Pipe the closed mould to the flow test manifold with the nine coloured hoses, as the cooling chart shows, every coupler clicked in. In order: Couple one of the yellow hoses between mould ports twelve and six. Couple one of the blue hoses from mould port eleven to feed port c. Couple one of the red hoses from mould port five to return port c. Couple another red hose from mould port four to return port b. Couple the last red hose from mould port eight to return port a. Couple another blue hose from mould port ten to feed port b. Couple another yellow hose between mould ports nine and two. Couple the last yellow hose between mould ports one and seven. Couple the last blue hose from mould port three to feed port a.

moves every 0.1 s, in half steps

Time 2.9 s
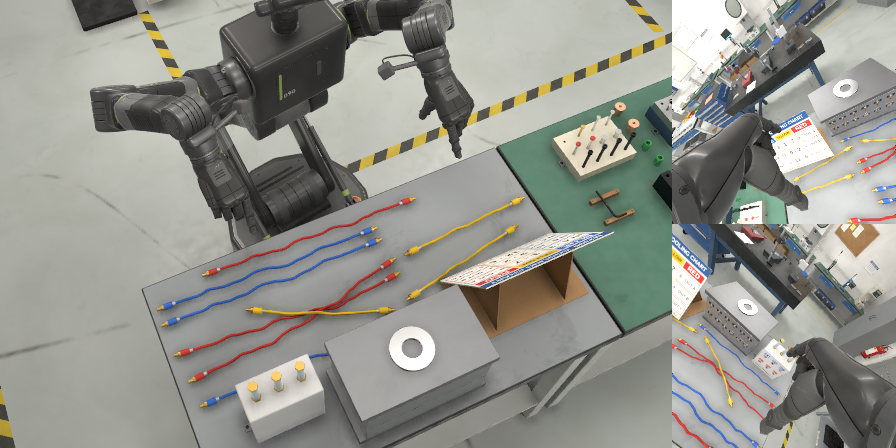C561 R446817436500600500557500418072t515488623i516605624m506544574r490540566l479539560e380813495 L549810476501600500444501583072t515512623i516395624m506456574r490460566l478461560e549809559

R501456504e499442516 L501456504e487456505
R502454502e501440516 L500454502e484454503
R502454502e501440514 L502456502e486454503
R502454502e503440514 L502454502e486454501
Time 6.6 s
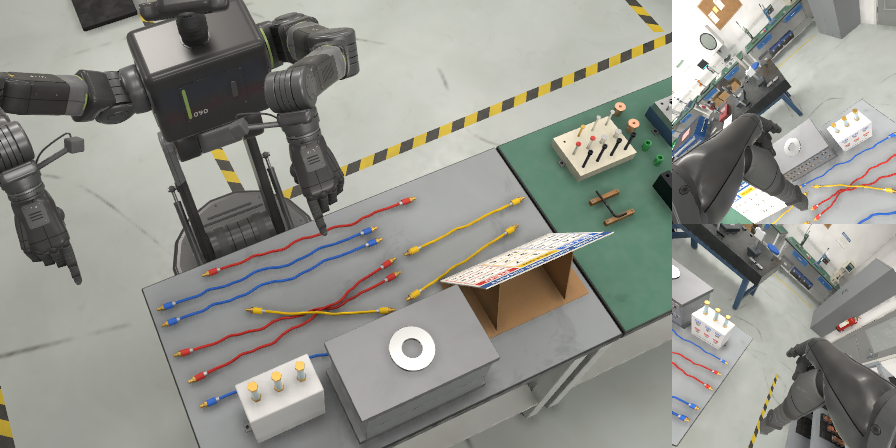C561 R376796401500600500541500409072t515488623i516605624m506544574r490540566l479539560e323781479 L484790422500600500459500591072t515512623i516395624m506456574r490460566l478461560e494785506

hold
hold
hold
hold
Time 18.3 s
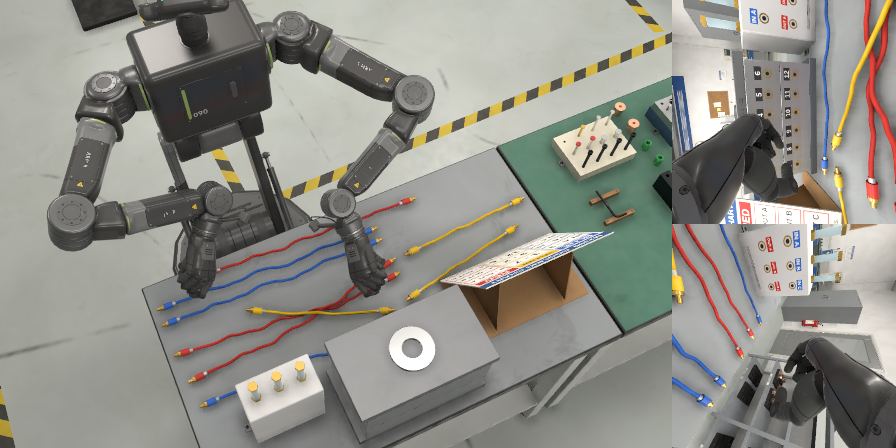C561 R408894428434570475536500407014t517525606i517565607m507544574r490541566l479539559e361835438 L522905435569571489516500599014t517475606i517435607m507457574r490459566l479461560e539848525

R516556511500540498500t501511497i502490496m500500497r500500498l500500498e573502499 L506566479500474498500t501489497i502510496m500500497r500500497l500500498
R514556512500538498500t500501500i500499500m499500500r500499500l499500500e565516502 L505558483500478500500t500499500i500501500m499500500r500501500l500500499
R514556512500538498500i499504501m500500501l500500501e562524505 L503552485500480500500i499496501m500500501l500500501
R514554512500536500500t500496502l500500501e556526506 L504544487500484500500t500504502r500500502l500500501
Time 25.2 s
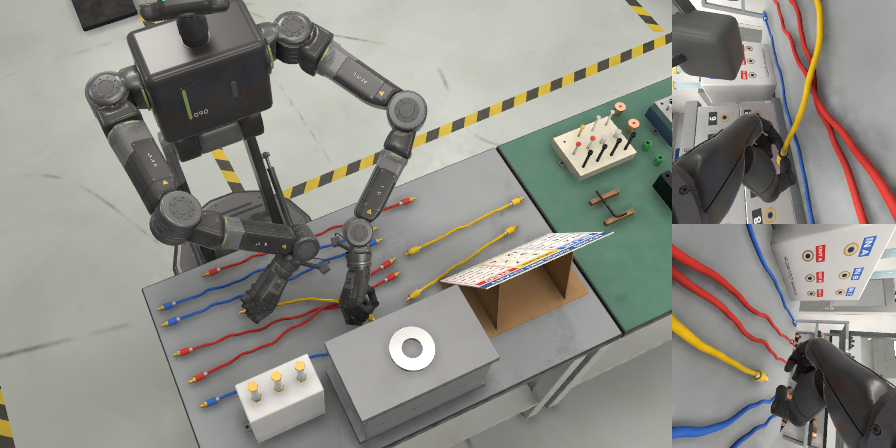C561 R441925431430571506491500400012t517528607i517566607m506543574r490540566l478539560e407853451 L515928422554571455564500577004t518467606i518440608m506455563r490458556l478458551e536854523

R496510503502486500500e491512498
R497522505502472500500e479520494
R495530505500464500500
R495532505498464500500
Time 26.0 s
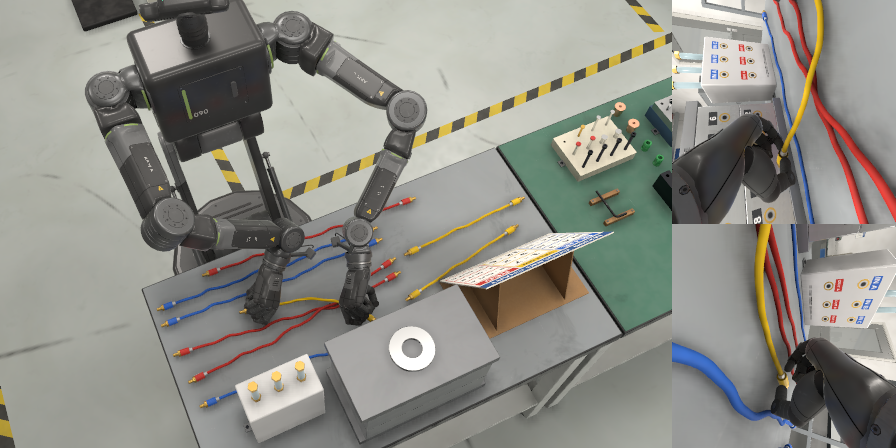C561 R441936431432571481526500404012t517528606i517566607m506543574r490540566l478539560e402857449 L515928422554571455564500576004t518467606i518440608m506455563r490458556l478458551e536854523

R498510500
hold
hold
R498498500t501501500i500499500
Rt501505500i501495500
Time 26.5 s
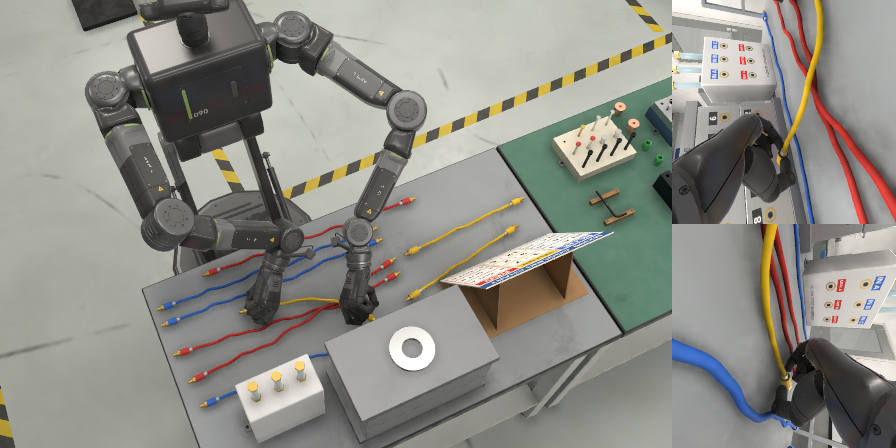C561 R441937431432571481526500404011t517528606i517566607m506543574r490540566l478539560e402858449 L515928422554571455564500577004t518467606i518440608m506455563r490458556l478458551e536854523

R498496500
hold
Ri500495500 Lt500496499i501507497r500499500
hold
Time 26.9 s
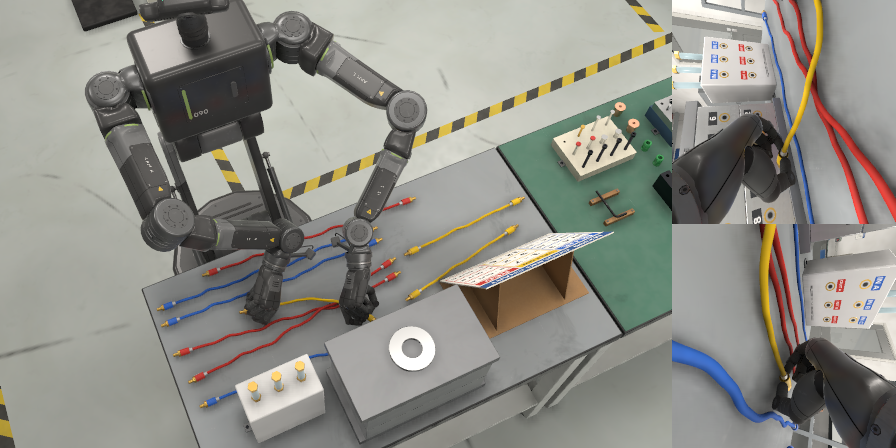C561 R441936431432571481526500404004t517533607i518561608m506543574r490540566l478539560e402858449 L515928422554571455564500576004t518467606i518440608m506455563r490457556l478458551e536854523

Rt500499499i500498499
Rt501505497i501495497m500500497r500501498l501500498
Rt501511494i502490494r500500497
Rt501512494i502489494m500500497l501501497
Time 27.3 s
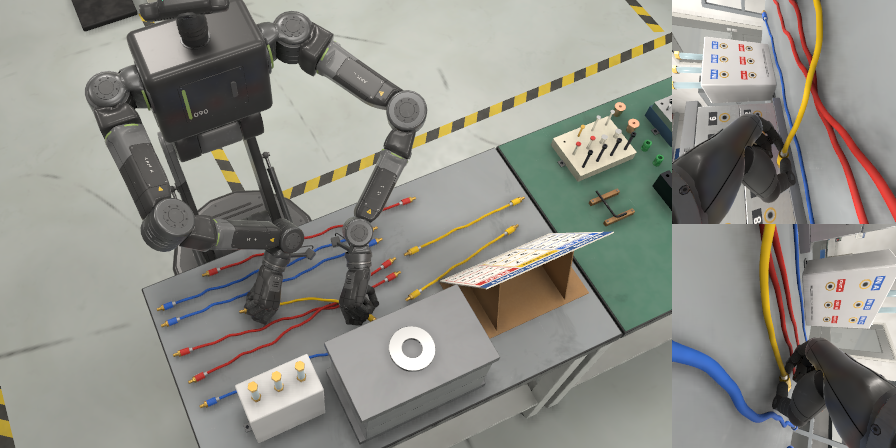C561 R441936431432571481526500404004t518533606i518560607m506544572r490540564l479539558e402858449 L515928422554571455564500577004t518467606i518441608m506455563r490457556l478458551e536854523

Rt501513494i502487494m500500497r500500497
Rt501513494m500500497r500500497l501500497
Ri503487493m500500497r500500497l500500498
Ri503487492m500500497r500500497l500500498
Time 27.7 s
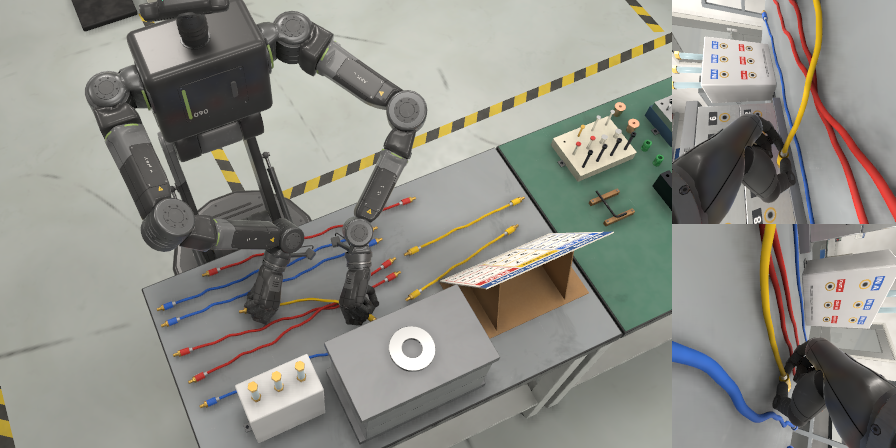C561 R441936431432571481526500404003t518533606i520559608m506544568r490540561l479540555e402858449 L515928422554571455564500577004t518467606i518441608m506455563r490457556l478458551e536854523

R498488500500496500500t501514493m500500497r500500497l500500498 L496494501
R498474500501490496500 L498486500
R501460496500482492500m500500497r500501498l500501498 L496480501
R503458493501472486500e467452474 L496476501500502500500
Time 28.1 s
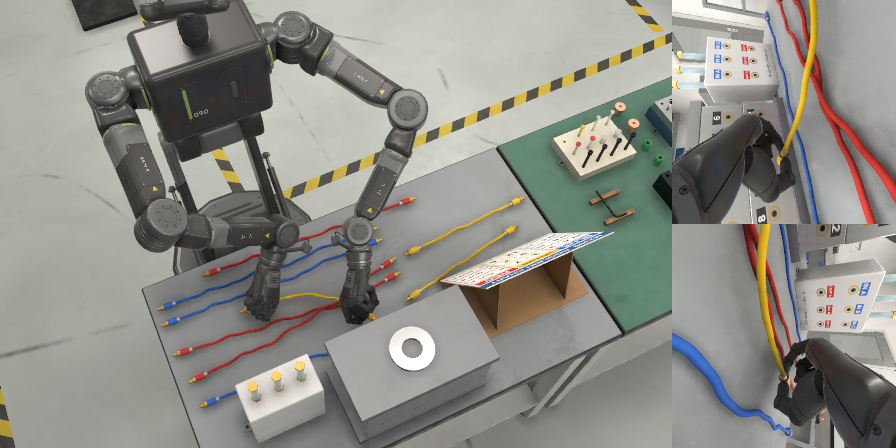C561 R441931430436573476535499406002t517534606i522559608m506544565r490540558l479540553e400854447 L515925422554571454565500576004t518467606i518441608m506455563r490457556l478458551e536853523

R506462491503466483500 L490476500500506500500
R508466486503464483500t503512494i499487492m500501498r499501499l500501499e442470474 L485476497500510500500
R509468484503464483500e435484478 L479480494500512500500
R511472482505462483500 L474482491500514500500
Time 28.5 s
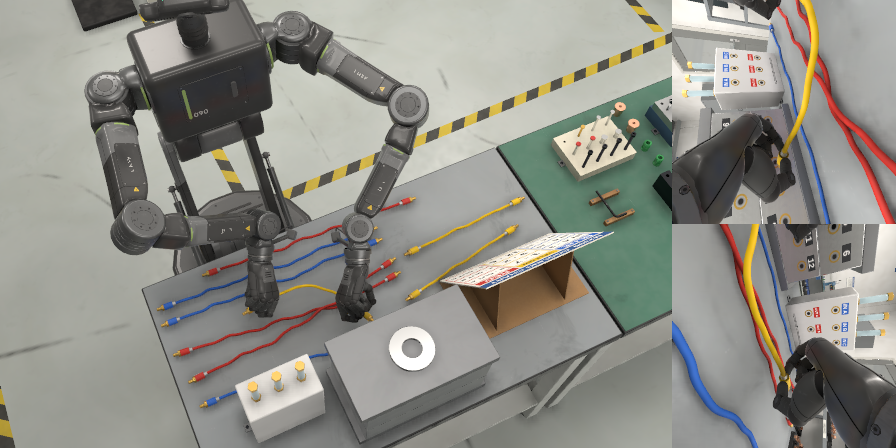C561 R444925427453580464557496418003t518534606i518559608m506545563r490541557l478541552e389847442 L512922421551571451570500572004t518467606i518441608m506455563r490457556l478458551e537849522

R512472479505462485500t502513493r500501499 L472486489500516500500
R512470479503462485500 L471488487500516500500
R512472479502462487500 L470492489500514500500
R512472477502462487500 L470494489500514500500
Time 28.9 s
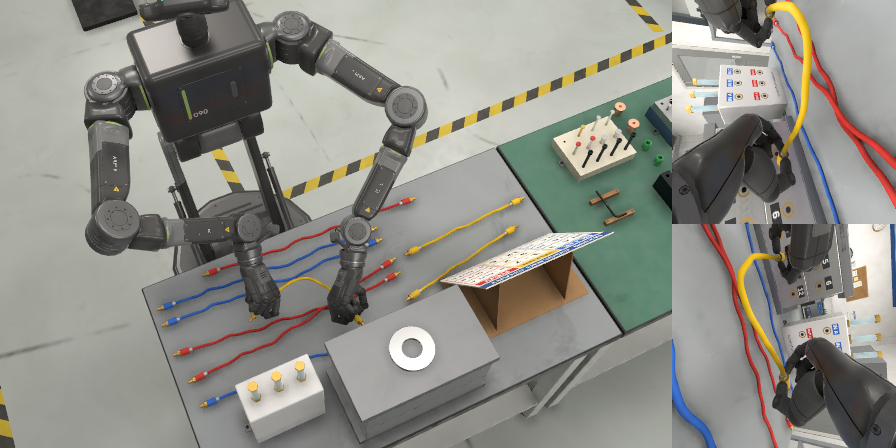C561 R448920422472585455576492435004t518533606i518559608m506545563r490542556l478541551e378841439 L506920418545571446577500564004t518467606i518441608m506455563r490457556l478458551e535846519

R512472477502462489500e448470493 L470492489500514500500
R512470477502460491500e448466495 L470494489500514500500
R512470477499460492500e455472498 L472496491500514500500
R514470477497460493500 L474494491498514500500
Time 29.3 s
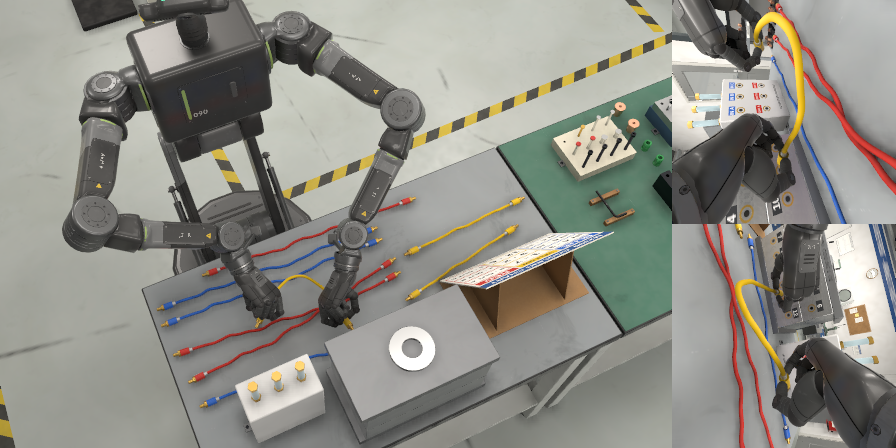C561 R451915417489586450590487458004t518533606i518559608m506545563r490542556l478541551e368836438 L500919415540571442583500556004t518467606i518441608m506455563r490457556l478458551e533845516

R514470477495460493500 L476494490498512500500
R514472475495460495500 L476498490500512500500
R513470473493460495500 L478498490500512500500
R514470475491460494500 L480498490500510500500
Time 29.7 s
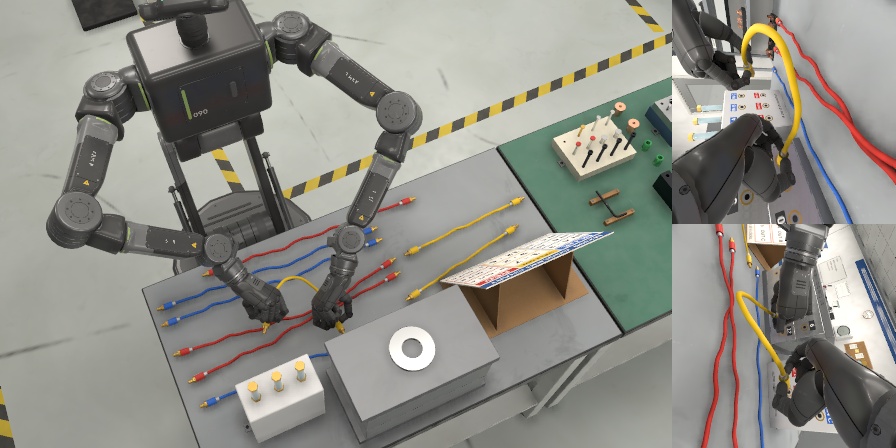C561 R455910412504584447597483482004t518533606i518559608m506545563r490542556l478541551e361832438 L496919413535571439587500550004t518467606i518441608m506455563r490457556l478458551e531843513

R514472475488462492500 L482500491500510500500
R514470475486462492500 L482498491500510500500
R514472475484464493500 L486500490500508500500
R514470475484464493500 L490502490500506500500
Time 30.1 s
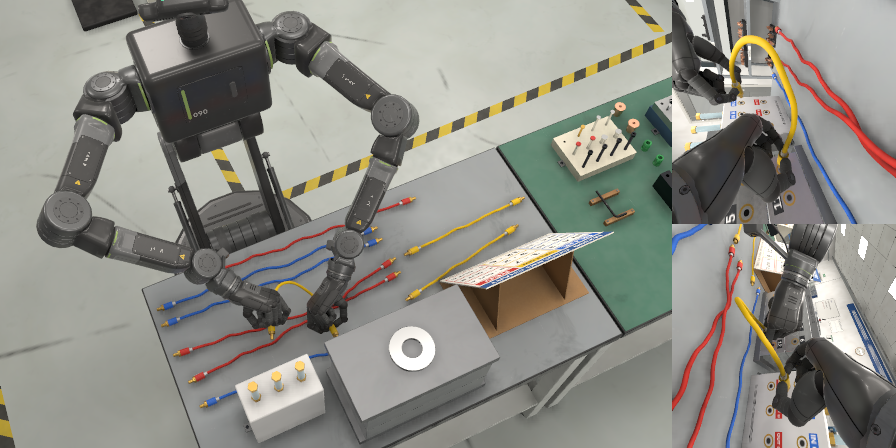C561 R459904406525578442597478512004t518533606i518559608m506545563r490542556l478541551e356832439 L492920410531571437590500544004t518467606i518441608m506455563r490457556l478458551e529842510

R514472477484464491500 L494506491500506500500
R516472475484464489500 L499506492
R514476475486470490500 L501506494
R514478477491478494500 L503506495
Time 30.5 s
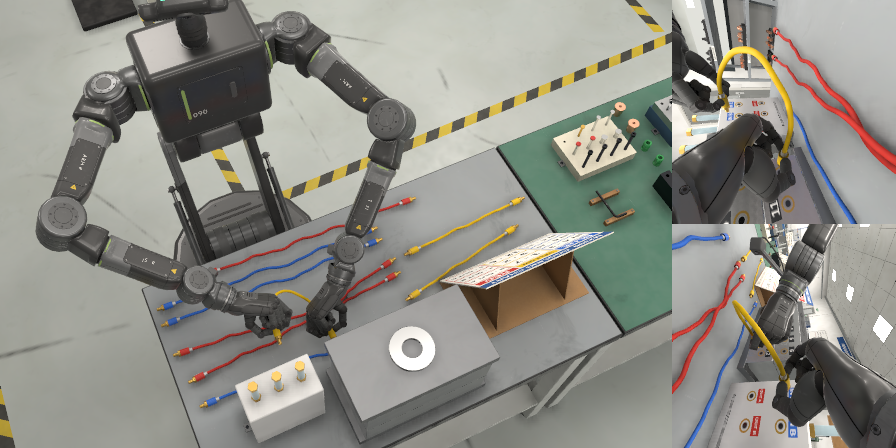C561 R463898401543570443590475536004t518533606i518559608m506545563r490542556l478541551e353837439 L492921408530571436591500542004t518467606i518441608m506455563r490457556l478458551e527843508

R511484484495486497500 L504504497
hold
hold
hold
hold
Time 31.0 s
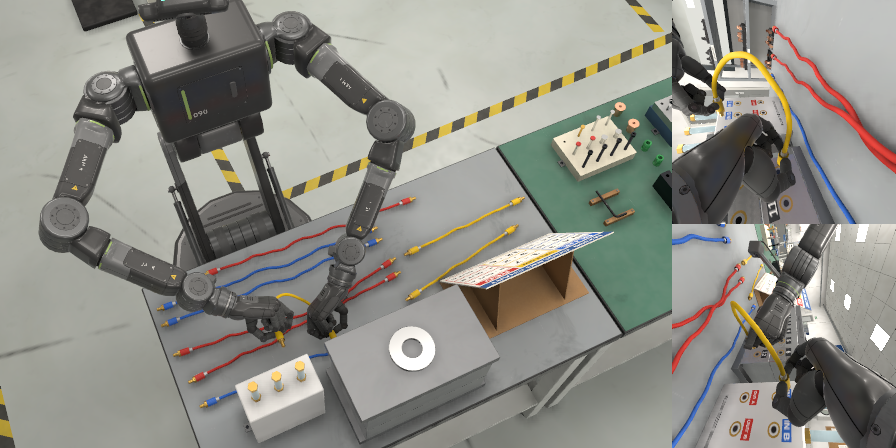C561 R464897399546569444588474540004t518533606i518559608m506545563r490542556l478541551e354838439 L492922408529571436591500542004t518467606i518441608m506455563r490457556l478458551e526843508

hold
hold
hold
R503496504
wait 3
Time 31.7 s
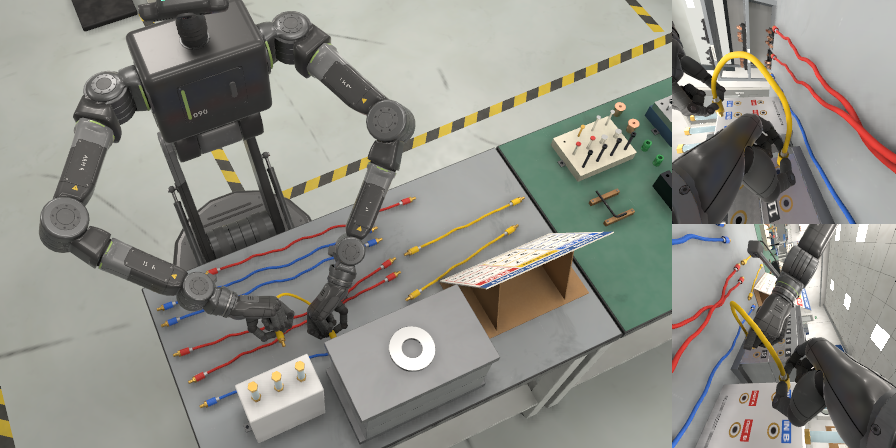C561 R464897399546569444588474540004t518533606i518559608m506545563r490542556l478541551e354838439 L493922408529571436591500542004t518467606i518441608m506455563r490457556l478458551e526843508

L503498493500502500500
L507496484502504500500
R498498502 L508496478502504502500
L508494480502504502500
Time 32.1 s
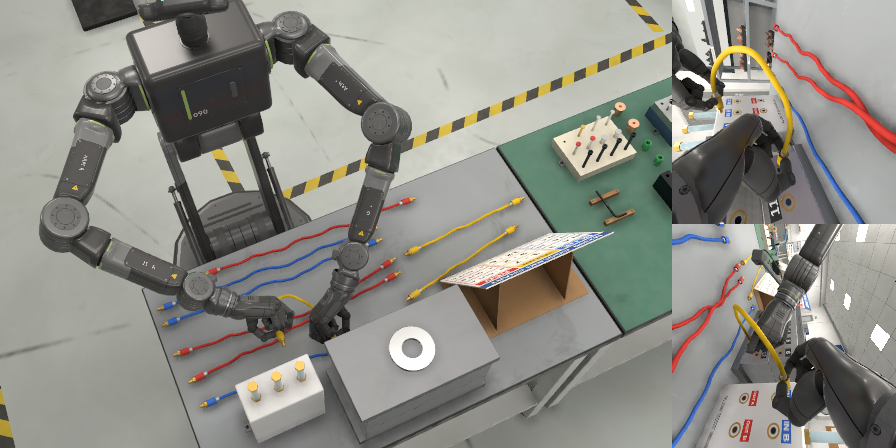C561 R464897399546569444588474540004t518533606i518559608m506545563r490542556l478541551e354838439 L494922405528572436592500540004t518467606i518441608m506455563r490457556l478458551e523841505

L506498487
L506496489
L505498493
L505496493
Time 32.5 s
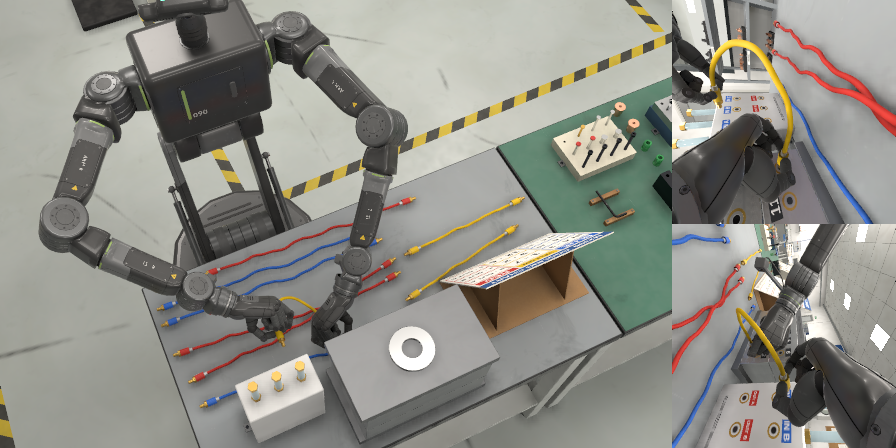C561 R464897399546569444588474540004t518533606i518559608m506545563r490542556l478541551e354838439 L495922402527572436592500539004t518467606i518441608m506455563r490457556l478458551e521841502

hold
hold
Rt500513493i503486491r500501499 L500498500
hold
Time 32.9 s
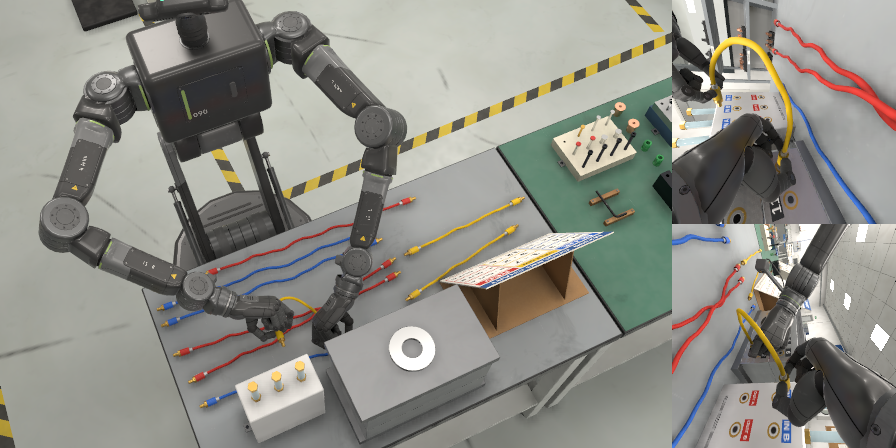C561 R464897399546569444588474540004t518533606i518559608m506545563r490542556l478541551e354838439 L495922402527572436592500539004t518467606i518441608m506455563r490457556l478458551e520840502

hold
L502498498t499493497i502508495
L503498495t500488495i503512492m500500501l500500501
L506498491t500485492i503515490
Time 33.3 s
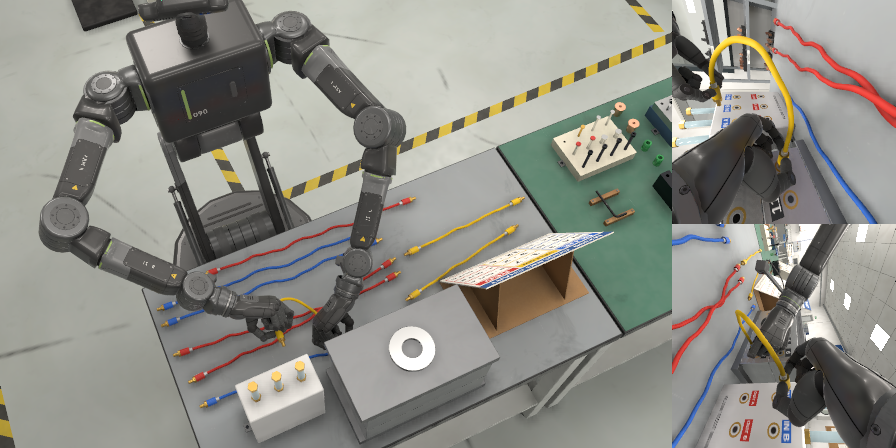C561 R464897399546569444588474540004t518533606i518559608m506545563r490543556l478541551e354838439 L496922401527572436592500539004t518467606i521441607m506455563r490457556l478458551e520841501

L506496489t500482491i502516489
L504496489t501480489i501517488l501500500
Lt501479488i502518487m500500499
hold
